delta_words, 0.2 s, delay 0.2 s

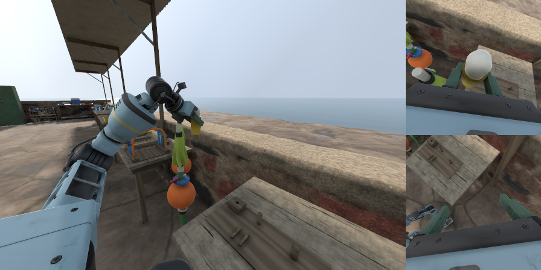R 493 98 -128, 7 81 58, 99 -10 3, 110. L -27 106 572, 54 61 58, 73 0 -68, 43. Base. Head 58 16. Camera 589, 0 27 96, 100 0 0

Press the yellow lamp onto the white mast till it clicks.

R right 0 L left 60 up 47 near 12 ccw 1 close 10 B500500500 E500500
